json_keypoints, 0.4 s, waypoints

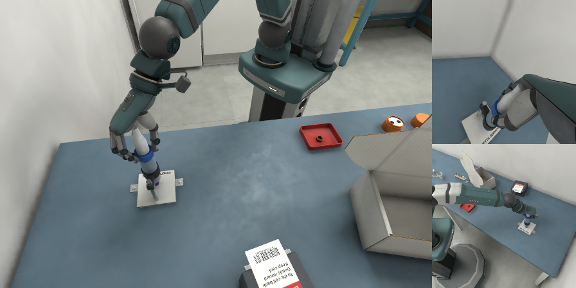R 700 141 159, 3 25 -97, 99 -16 -1, 33, tips 15 22 124, 21 69 126, 4 70 125. Base. Camera 794 479 576, -43 -46 -78, -74 68 0
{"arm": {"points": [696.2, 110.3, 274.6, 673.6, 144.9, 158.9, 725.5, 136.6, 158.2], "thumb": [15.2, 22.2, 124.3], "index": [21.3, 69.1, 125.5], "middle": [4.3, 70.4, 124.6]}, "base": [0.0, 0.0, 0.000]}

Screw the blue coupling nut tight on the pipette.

{"arm": {"points": [653.1, 66.9, 245.9, 681.6, 147.6, 159.5, 714.3, 125.3, 158.6], "thumb": [15.0, 27.1, 123.3], "index": [21.3, 67.1, 124.5], "middle": [4.3, 70.6, 125.7]}, "base": [0.2, 0.0, 0.000]}
